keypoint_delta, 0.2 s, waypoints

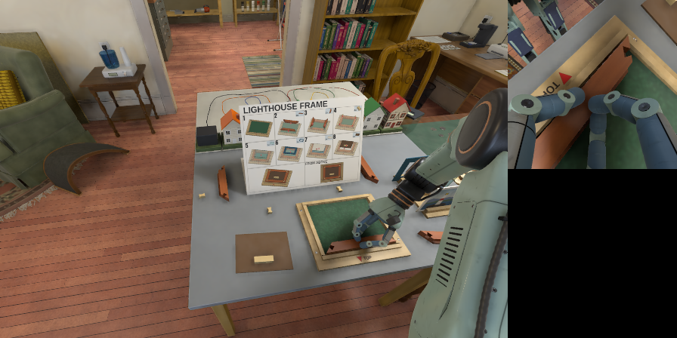R 314 619 306, -56 75 -35, -44 9 89, 9, tips 0 -18 145, 4 2 140, -9 13 143. Base. Camera 659, 0 72 69, 100 0 0

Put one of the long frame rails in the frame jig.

R500501500508498483492502517t500492501i518511506m488500503 B500500500
